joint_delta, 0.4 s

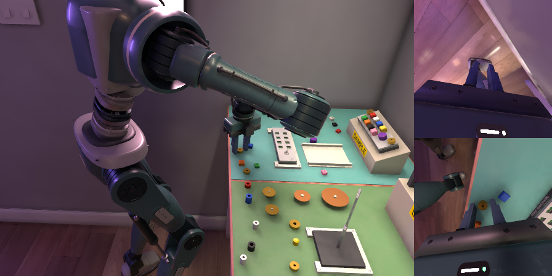R joints 65 51 -101 124 -121 75 -6, 311 -179 818, 0 0 -100, 100 -9 0, 31. L joints 6 2 147 27 164 23 139, -7 320 404, -3 -1 -100, 100 1 -3, 21. Torso joints 430. Base. Camera -250 -831 1454, 45 68 -57, 84 -54 1

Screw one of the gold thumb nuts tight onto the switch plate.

R500500500500500500500478 B500500500
